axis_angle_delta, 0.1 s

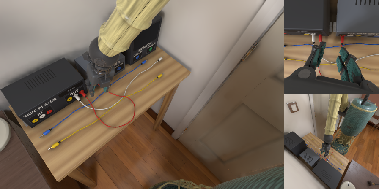R 699 -29 92, 23 7 -97, -23 -96 -13, 44. Camera 326 152 679, 34 -42 -84, -68 -73 9

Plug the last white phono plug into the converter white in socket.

position: -0.3 -4.0 0.1; rotation: 0.27 -0.41 -0.87 8.2
